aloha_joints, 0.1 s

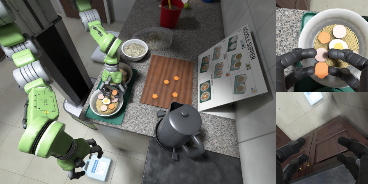R joints 28 -1 76 39 134 132 31, 534 -425 914, 16 -5 -99, 28 96 0, 59, tips 18 -38 147, 18 37 147, -18 37 147, -18 -37 147. L joints -35 -19 84 44 48 -109 89, 454 -130 877, 13 -37 -92, -95 -30 -1, 17, tips 18 17 131, 18 -17 130, -18 -20 132, -18 19 132. Torso joints 661. Base. Camera 714 -385 1488, -23 46 -86, 89 45 1
[-0.603, -0.333, 1.458, 0.765, 0.840, -1.896, 1.555, 0.14, 0.018, 0.017, 0.131, 0.018, -0.017, 0.130, -0.018, -0.020, 0.132, -0.018, 0.019, 0.132, 0.481, -0.011, 1.323, 0.682, 2.334, 2.304, 0.538, 0.47, 0.018, -0.038, 0.147, 0.018, 0.037, 0.147, -0.018, 0.037, 0.147, -0.018, -0.037, 0.147, 0.661, 0.000, 0.000, 0.000]

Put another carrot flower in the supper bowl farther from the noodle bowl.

[-0.666, -0.394, 1.468, 0.793, 0.814, -1.873, 1.588, 0.14, 0.018, 0.017, 0.131, 0.018, -0.017, 0.131, -0.018, -0.011, 0.128, -0.018, 0.012, 0.128, 0.480, -0.010, 1.322, 0.682, 2.334, 2.303, 0.539, 0.47, 0.018, -0.038, 0.147, 0.018, 0.038, 0.147, -0.018, 0.038, 0.147, -0.018, -0.038, 0.147, 0.661, 0.000, 0.000, 0.000]
